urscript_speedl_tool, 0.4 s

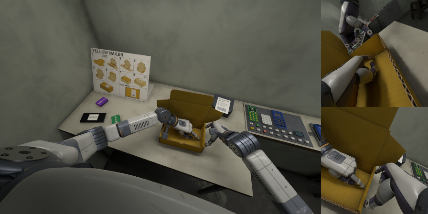R 242 600 283, -30 95 8, 27 1 96, 62, tips 16 -7 123, 17 96 126, 7 44 74, -10 40 66, -22 39 59. L 150 681 314, 21 98 -4, -97 21 14, 0, tips 32 -78 94, 32 -119 117, 5 -40 64, -10 -38 59, -22 -37 54. Head 18 52. Camera 1533, 0 79 62, 100 0 0

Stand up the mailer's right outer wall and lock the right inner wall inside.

speedl(in_tool([0.064, 0.000, -0.029, -0.01, -0.55, 0.01]), a=5) # right
rq_move(76) # right
set_thumb([-0.007, -0.010, 0.000]) # right
set_index([-0.007, 0.018, -0.004]) # right
set_middle([0.000, 0.000, 0.000]) # right
set_ring([0.000, 0.000, 0.000]) # right
set_little([0.000, 0.000, 0.000]) # right
speedl(in_tool([0.000, 0.000, 0.000, 0.00, 0.00, 0.00]), a=5) # left
rq_move(254) # left
set_thumb([0.000, 0.000, 0.000]) # left
set_index([-0.007, 0.008, 0.006]) # left
set_middle([0.000, 0.000, 0.000]) # left
set_ring([0.000, 0.000, 0.000]) # left
set_little([0.000, 0.000, 0.000]) # left
set_head([0.00, 0.00])
